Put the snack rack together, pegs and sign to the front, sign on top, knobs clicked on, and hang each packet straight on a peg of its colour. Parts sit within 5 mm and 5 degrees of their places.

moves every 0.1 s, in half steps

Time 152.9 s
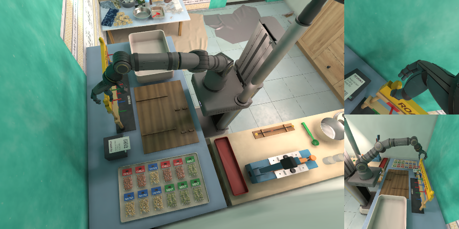C564 R433661348495599490403493477036t512515605i518564606m504564606e534633382

R499518502
hold
R499504502
hold
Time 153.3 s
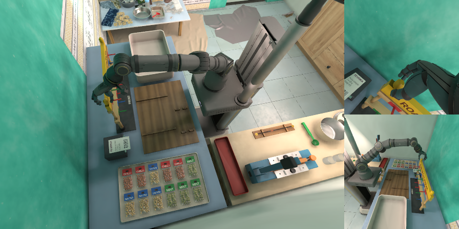C564 R433663348495599490403493477036t512515605i518564606m504564606e534634381

Rt500506500i500496500m500497500
Rt500508500i500494500m500494500
Rt500508500i500494500
Rt500507500i500493500m500494500
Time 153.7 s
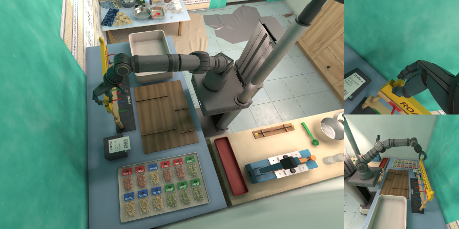C564 R433663348495599490403493477023t512523605i518558606m504558606e534634381

Rt500505500i500493500m500494500
Rt500506500i500493500m500494500
Rt500503499i500498499m500499499
Rt501509497i500495498m500498498
Rt502515495i500492497m500496498
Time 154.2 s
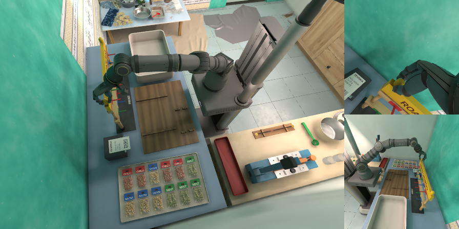C564 R433663348495599490403493477015t512526605i518553605m504555605e534634381

Rt502518494i499489497m500494498
Ri499489496
hold
Rm500494498
hold
Rt502512496i500494498m500496498
hold
Ri499493498
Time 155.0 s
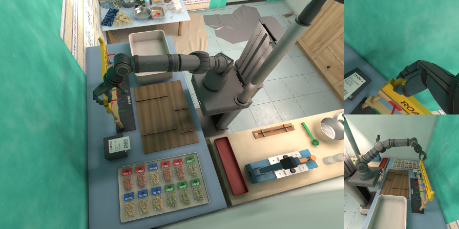C564 R433663348495599490403493477014t512527604i518552605m503555605e534634381

hold
Rt501513496i499492498m501495499
R501496503t502514495i500491497
R501494503
R501492503499500502500i499491497m500494498
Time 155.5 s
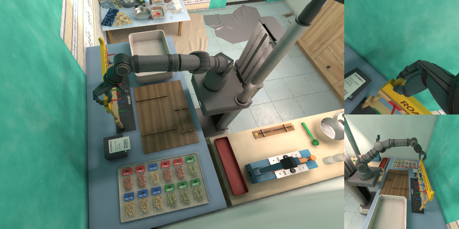C564 R433663348495599490403493477014t513527604i518552605m504555606e534634381

R500490500
R500490500501500503500t501515495i499491497
Rt502517494i499489496m500494497
R501496503t502518494m500493497
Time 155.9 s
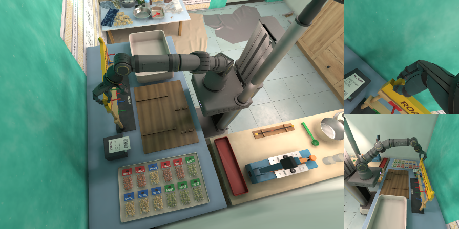C564 R433662347494599490403492477014t512527604i518552605m503555605e535634381

Rt502519493i499488496
hold
Ri500488496
hold
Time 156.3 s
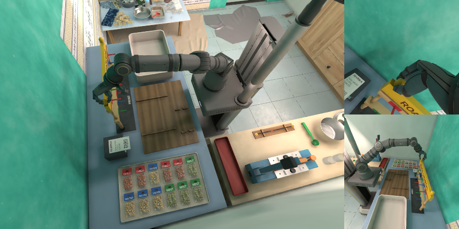C564 R433662348494599490403492477013t513527604i517552605m503554605e535633381

hold
hold
hold
R501498503
R501500503
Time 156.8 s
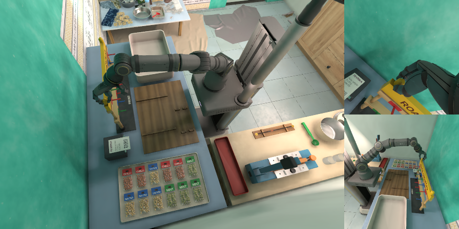C564 R433662348494599490403492477013t513527604i518552605m503554605e535633381

R501502503
R502502501t501514495i499491497m501495498
Rt500505499i500497499m500498499
R499500502t500499500i500501500m500501500
Rt500499500i500501500m500501500
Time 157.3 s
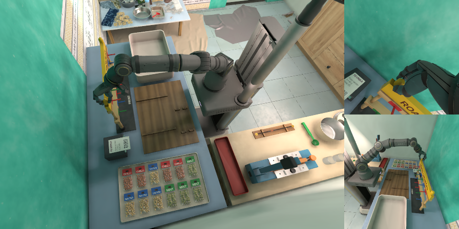C564 R433663348494599490403492477016t512526605i518553606m503555605e535633381

Rt500499500i500502500m500502500
Rt500498500i500502500m500502500
Rt500494500i500506500m500505500
Rt500490500i500509500m500508500
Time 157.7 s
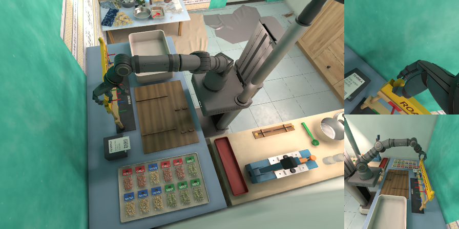C564 R433663348494599490403492477025t512521605i518558606m503559605e535633381

Rt500492500m500505500
Rm501503500
hold
hold
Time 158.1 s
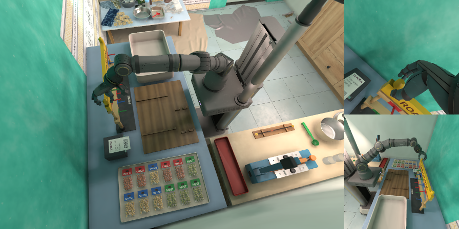C564 R433663348494599490403492477036t512515605i518564606m504564605e535633381

hold
hold
R501492503
R502482504
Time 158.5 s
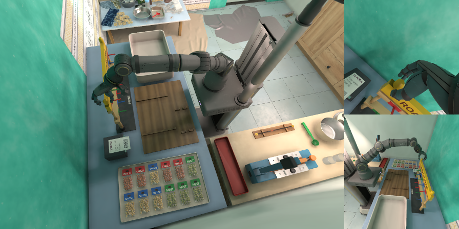C564 R433662348494599490403492477036t512515605i518564606m504564605e535633381

R502466504
R503452507
R501440506
R501436506
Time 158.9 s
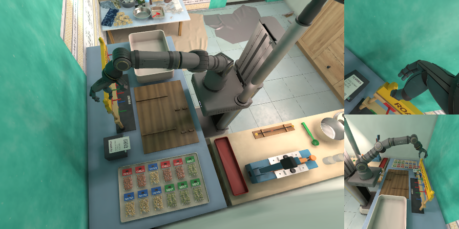C564 R433655348494599490403492477036t512515605i518564606m504564605e533634383

R501450503
hold
hold
hold
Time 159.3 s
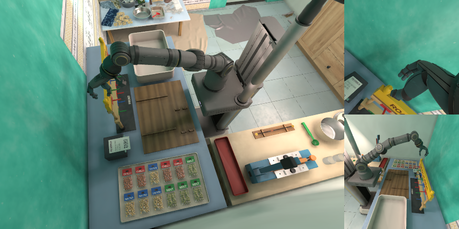C564 R433650348494599490403492477036t512515605i518564606m504564605e530635386

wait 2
Rt500497500i499504500m500496498
Rt500490501i497512501m500483489
Rt500481500i496520500m501477476
Rt501479499i496520498m501479464
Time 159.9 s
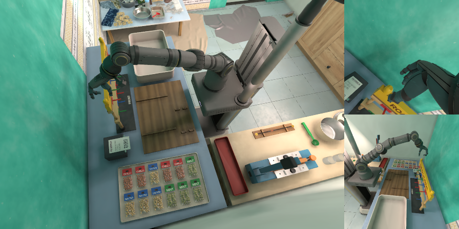C564 R433650348494599490403492477048t512502605i515580606m504543587e530635386

Rt501484498i497513497
hold
Rm500499494
Rm500500496
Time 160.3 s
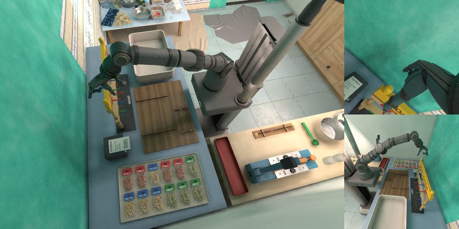C564 R433650348494599490403492477060t513490603i513589604m505536565e530635386

B500501500
B500510500
B501525500
B502540500
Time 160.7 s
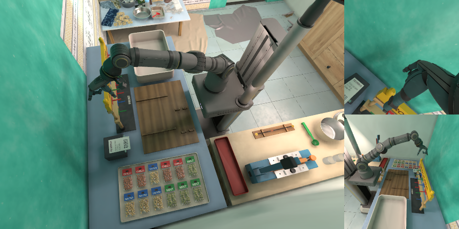C564 R435650343494599490403492477060t513490603i513589604m505537563e530635382

B502547500
B502542500
B501528500
hold
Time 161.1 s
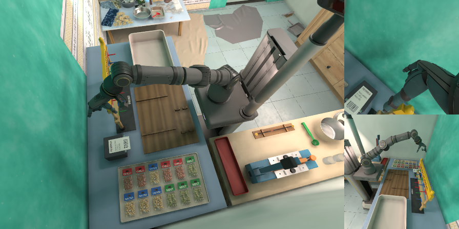C564 R438650327494599490403492477060t513490603i513589604m505537563e533635365

hold
hold
hold
hold
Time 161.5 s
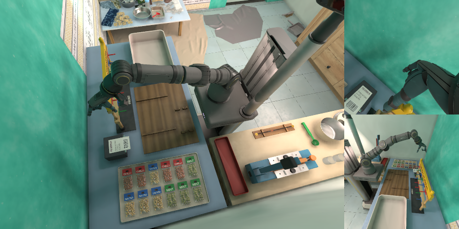C564 R437650328494599490403492477060t513490603i513589604m505537563e533635365

hold
hold
R499502502
R499512502e500514500
R499530502e500530500
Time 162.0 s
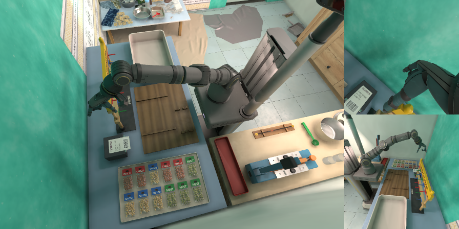C564 R437650328494599490403492477060t513490603i513589604m505537563e533636365

R501550503e505542496
R501564503e510548492
R502564501e509550494
R501560503e505554496
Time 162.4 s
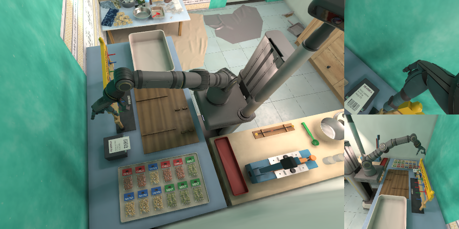C564 R437660328494599490403492477060t513490603i513589604m505537563e535643364

R502554501e500556500
R501550503e495560504
R499538502e489558509
Re490540508
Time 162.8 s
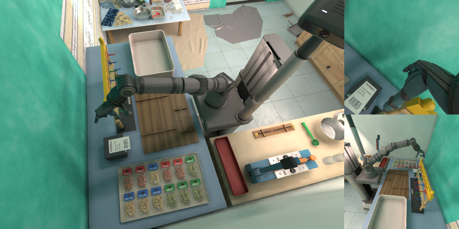C564 R437668328494599490403492477060t513490603i513589604m505537563e534652365

hold
hold
hold
R507506497500490500500t500505501i500498500
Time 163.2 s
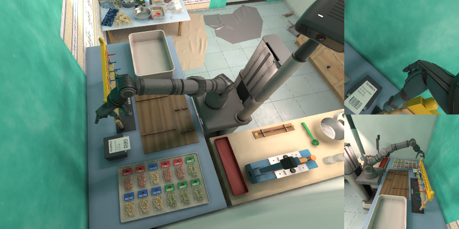C564 R437669328494599490403492477060t513490603i513589604m505537563e533655365

R517514492500480500500t500511501i500493501
R536528483502458501500t500514501i500488501
R554542474503440499500t500508500i500492501
R567554466504424501500t500504500i500493501
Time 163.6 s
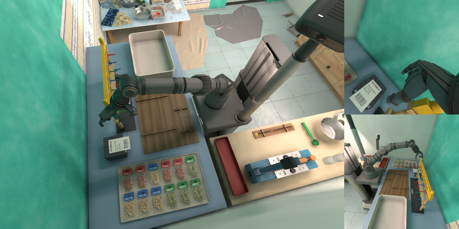C564 R442673326495599490409492460042t513503605i513578605m505537563e539649364

R575560461504416501500t500502500i500495500
R577562461504412501500t500509500i500490500m500500498
R577564461504410501500t500501500i500501500m500500499
R577564461503410499500i500501500
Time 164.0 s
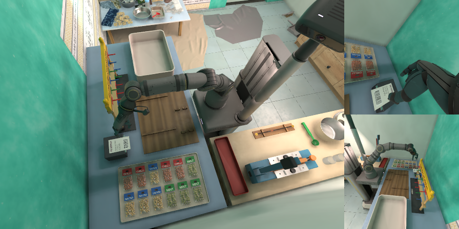C564 R454683319500600491437493423033t513508605i513571606m505537562e543644367

R577564461503410499500
R577562461502410501500e482518495
R579564459502410501500e480524487
R579564459501410503500
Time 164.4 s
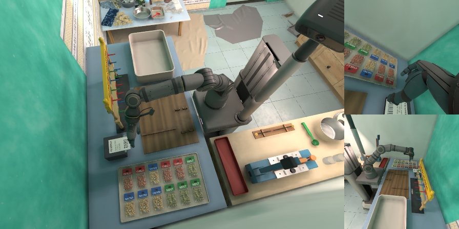C564 R467693313503600494482494402037t513505605i513573605m505536562e541646367

R580566457498410503500
R581566459497410505500
R581566459494410505500
R584568458493412507500
